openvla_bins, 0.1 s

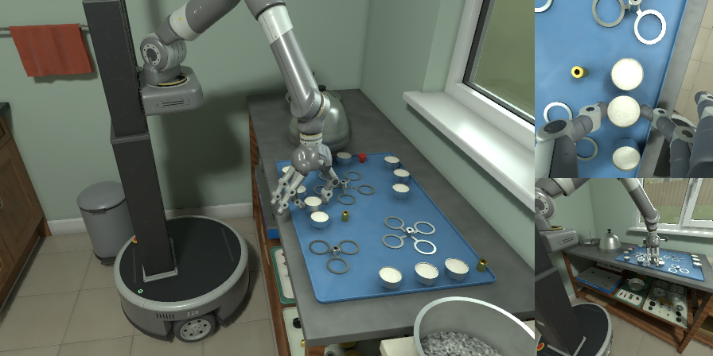R 132 64 1147, 7 92 39, -95 18 -25, 46, tips 0 -36 176, 30 111 167, 0 34 178, -30 111 167. Base. Camera 1508, -2 -84 -54

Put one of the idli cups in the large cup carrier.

132 113 132 128 128 128 54 128 128 128 128 126 129 128 128 128 128 126 129 128 128 128
